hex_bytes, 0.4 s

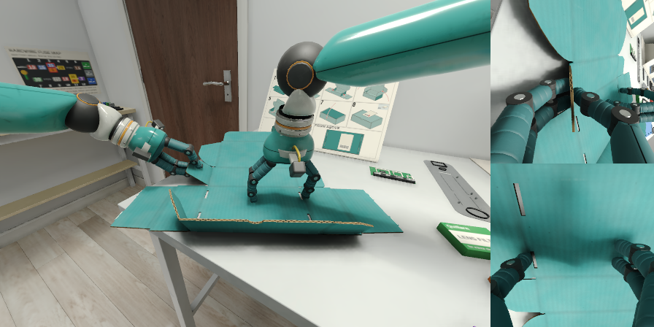R 75 232 317, -2 99 15, -100 -2 -3, 96, tips 0 -57 145, 12 57 146, -12 56 147. L -125 209 399, 77 60 23, 64 -72 -27, 0, tips 0 6 144, 12 -8 146, -12 -6 146. Base. Head -3 27. Camera 251, 0 45 89, 100 0 0

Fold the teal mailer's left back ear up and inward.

8008008008008008003438007F48038007F48088008008007938277AD68E9D9B8CFFF8008008008008008008007F0806800800800800800
